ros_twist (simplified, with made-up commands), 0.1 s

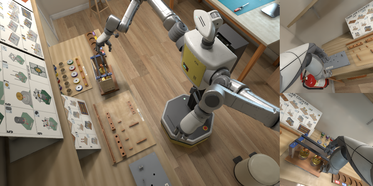R 567 -429 1128, 0 3 -100, 99 -12 0, 47, tips 13 19 134, 25 83 135, 7 83 136, -11 44 71. L 425 361 1255, 0 0 -100, -96 -26 0, 35, tips 14 -25 134, 26 -77 136, 7 -77 135, -11 -43 71. Base. Camera 659 554 2061, -15 -50 -85, -90 42 -8

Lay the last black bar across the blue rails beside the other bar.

right_twist: {linear: {x: -0.157, y: -0.102, z: 0.123}, angular: {x: 0.00, y: 0.00, z: 0.00}}
right_gripper: {position: 0.059}
right_thumb: {thumb_x: 0.000, thumb_y: 0.000, thumb_z: 0.000}
right_index: {index_x: 0.000, index_y: 0.000, index_z: 0.000}
right_middle: {middle_x: 0.000, middle_y: 0.000, middle_z: 0.000}
right_ring: {ring_x: 0.000, ring_y: 0.000, ring_z: 0.000}
left_twist: {linear: {x: 0.000, y: 0.000, z: 0.000}, angular: {x: 0.00, y: 0.00, z: 0.00}}
left_gripper: {position: 0.035}
left_thumb: {thumb_x: 0.000, thumb_y: 0.000, thumb_z: 0.000}
left_index: {index_x: 0.000, index_y: 0.000, index_z: 0.000}
left_middle: {middle_x: 0.000, middle_y: 0.000, middle_z: 0.000}
left_ring: {ring_x: 0.000, ring_y: 0.000, ring_z: 0.000}
cmd_vel: {linear: {x: 0.000, y: 0.000}, angular: {z: 0.00}}
